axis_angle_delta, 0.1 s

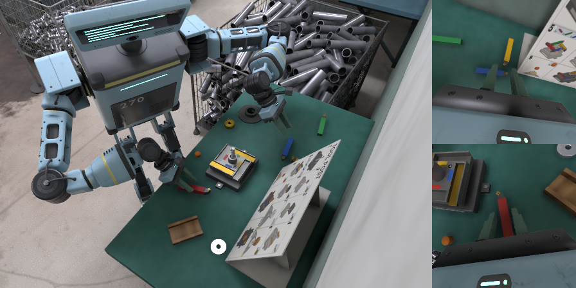R 451 14 41, 45 47 -76, 72 -70 0, 33. L 474 402 149, 55 33 -77, 52 -86 1, 28. Base. Camera 1042 -206 1003, -56 31 -76, 49 87 -1

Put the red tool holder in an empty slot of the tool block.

right position: 0.0 0.0 -1.1; rotation: 0.61 -0.79 0.03 0.1
left position: 0.0 0.0 0.0
base: 0.0 0.0 0.0
